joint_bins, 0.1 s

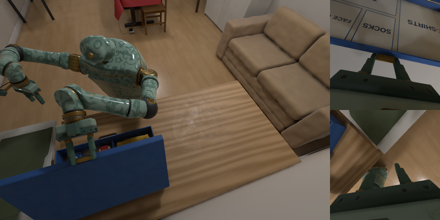R joints 151 68 -101 121 -113 127 10, 453 -307 982, 11 0 -99, 0 -100 0, 54. L joints 130 22 -71 84 94 -145 -53, 691 213 1175, 76 49 -43, -54 84 0, 50. Torso joints 136. Base. Camera 755 485 1677, -53 -11 -84, -26 97 4

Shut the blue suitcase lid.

130 127 128 127 128 130 127 125 137 128 119 130 139 129 134 106 126 128 128 128
